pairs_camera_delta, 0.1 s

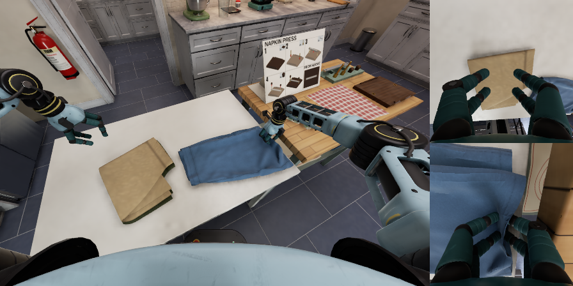R 272 -20 740, 0 58 82, 91 -34 25, 0, tips 19 -10 129, 19 7 129, -19 8 129, -19 -7 128. L -436 -30 526, 14 49 86, 81 -56 18, 38, tips 19 27 131, 19 -27 131, -19 -27 131, -19 27 131. Base. Head 0 54. Camera 612, 0 -58 -81

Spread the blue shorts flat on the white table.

R: position x=+0 y=+0 z=+0 grip=+15 thumb thumb_x=+0 thumb_y=-8 thumb_z=+2 index index_x=+0 index_y=+11 index_z=+3 middle middle_x=+0 middle_y=+9 middle_z=+3 ring ring_x=+0 ring_y=-11 ring_z=+3 | L: grip=-1 thumb thumb_x=+0 thumb_y=+0 thumb_z=+0 index index_x=+0 index_y=+0 index_z=+0 middle middle_x=+0 middle_y=+1 middle_z=+0 ring ring_x=+0 ring_y=+0 ring_z=+0 | base forward=+0 left=+0 turn_left=+0.0 | head pan=-0.1 tilt=+0.0
